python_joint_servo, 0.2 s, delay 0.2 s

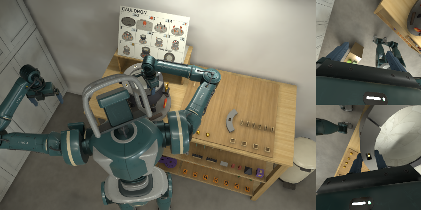R joints 89 38 -82 111 92 -97 -39, 410 -123 264, -1 0 -100, 92 38 -1, 36. L joints 137 83 -103 122 -66 115 -136, 299 364 403, 0 0 -100, 0 -100 0, 110. Torso joints 460. Base. Camera -483 -111 1469, 55 -3 -84, -10 -99 -4
right.servo_j([1.558, 0.659, -1.436, 1.937, 1.614, -1.693, -0.684])
right.gripper.move(0.036)
left.servo_j([2.395, 1.449, -1.794, 2.122, -1.149, 2.015, -2.382])
left.gripper.move(0.110)
torso.move(0.460)
base.move(0.000, 0.000, 0.000)

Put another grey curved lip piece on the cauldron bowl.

right.servo_j([1.538, 0.659, -1.448, 1.939, 1.591, -1.679, -0.684])
right.gripper.move(0.000)
